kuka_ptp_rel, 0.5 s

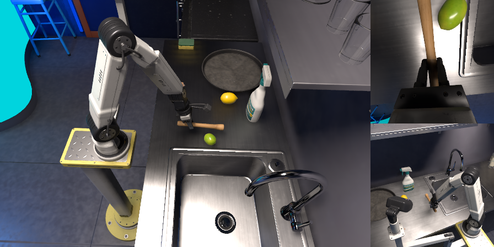R joints -33 17 138 132 -16 79, 412 149 64, 31 -5 -95, -1 -100 5, 18. Camera 400 -447 896, -1 58 -81, 100 4 1

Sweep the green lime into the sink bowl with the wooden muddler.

PTP_REL {A1 2.49, A2 4.33, A3 1.58, A4 -16.97, A5 -1.92, A6 13.31}
GRIP(0.3)
